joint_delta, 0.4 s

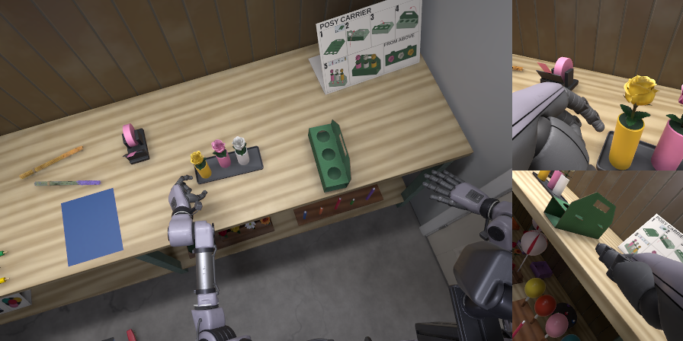R joints 2 23 126 49 -76 -22, 473 -237 854, 20 17 -97, 72 65 26, 28, tips 56 104 74, 30 140 101, 5 153 102, -20 144 98, -44 120 89. L joints 7 56 90 49 -41 62, 581 580 911, 51 -44 -74, -70 -72 -6, 35, tips 15 -12 124, 24 -81 125, 5 -44 74, -11 -40 66, -27 -38 59. Torso joints 375. Base. Camera 167 311 2144, 34 5 -94, -7 -99 -8

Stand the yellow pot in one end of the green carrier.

R499501500501501501500t500500500i500503496m500500500r500500500l499502497 L628427397447416473501t500501500i501499500m500500500r500500499l500500500 B500500500
